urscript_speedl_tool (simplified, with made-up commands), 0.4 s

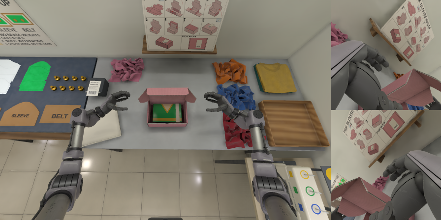R 234 666 304, -100 4 1, 1 0 100, 76, tips 15 3 124, 25 93 126, 5 95 125, -15 95 122, -38 93 108. L -217 666 310, 100 4 -1, -1 0 -100, 75, tips 15 -3 124, 25 -92 126, 5 -94 125, -15 -95 122, -38 -93 108. Base. Head 0 69. Camera 1654, 0 93 36, 100 0 0

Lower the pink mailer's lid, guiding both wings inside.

right: speedl(in_tool([-0.002, 0.030, 0.019, 0.02, -0.12, 0.00]), a=5)
right: rq_move(123)
right: set_thumb([0.000, 0.021, 0.000])
right: set_index([-0.003, -0.031, 0.000])
right: set_middle([0.000, -0.035, 0.000])
right: set_ring([0.003, -0.035, 0.000])
right: set_little([0.005, -0.032, 0.004])
left: speedl(in_tool([-0.003, -0.027, 0.022, 0.00, -0.12, 0.00]), a=5)
left: rq_move(133)
left: set_thumb([0.000, -0.026, 0.000])
left: set_index([-0.004, 0.031, 0.000])
left: set_middle([0.000, 0.035, 0.000])
left: set_ring([0.003, 0.036, 0.000])
left: set_little([0.009, 0.031, 0.004])
set_base([0.000, 0.000, 0.000])
set_head([0.00, 0.00])
